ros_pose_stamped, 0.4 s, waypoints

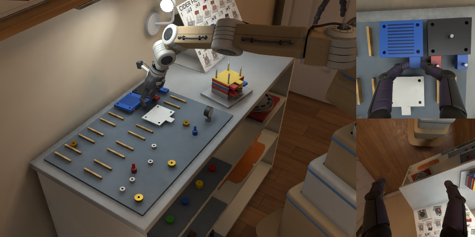R 387 -133 267, 0 0 -100, 0 100 0, 126, tips 0 -74 146, 0 74 147. L 552 570 39, 31 15 -94, 43 -90 0, 17, tips 0 16 145, 0 -17 146. Base. Camera -502 1074 871, 67 -41 -62, -52 -86 0
right_pose: {position: {x: 0.3869, y: -0.1326, z: 0.2671}, orientation: {x: 0.000, y: -1.000, z: 0.001, w: 0.001}}
right_gripper: {position: 0.1261}
right_thumb: {thumb_x: 0.0000, thumb_y: -0.0744, thumb_z: 0.1461}
right_index: {index_x: 0.0000, index_y: 0.0737, index_z: 0.1467}
left_pose: {position: {x: 0.5524, y: 0.5697, z: 0.0388}, orientation: {x: -0.961, y: -0.217, z: -0.168, w: 0.040}}
left_gripper: {position: 0.0165}
left_thumb: {thumb_x: 0.0000, thumb_y: 0.0158, thumb_z: 0.1446}
left_index: {index_x: 0.0000, index_y: -0.0173, index_z: 0.1458}
base: {forward: 0.0000, left: 0.0000, turn_left: 0.000}

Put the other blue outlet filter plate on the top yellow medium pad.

right_pose: {position: {x: 0.3868, y: -0.1326, z: 0.2671}, orientation: {x: 0.000, y: -1.000, z: 0.001, w: 0.001}}
left_pose: {position: {x: 0.5388, y: 0.5597, z: 0.1040}, orientation: {x: -0.961, y: -0.216, z: -0.171, w: 0.038}}
left_gripper: {position: 0.0019}
left_thumb: {thumb_x: 0.0000, thumb_y: -0.0197, thumb_z: 0.1222}
left_index: {index_x: 0.0000, index_y: 0.0327, index_z: 0.1078}
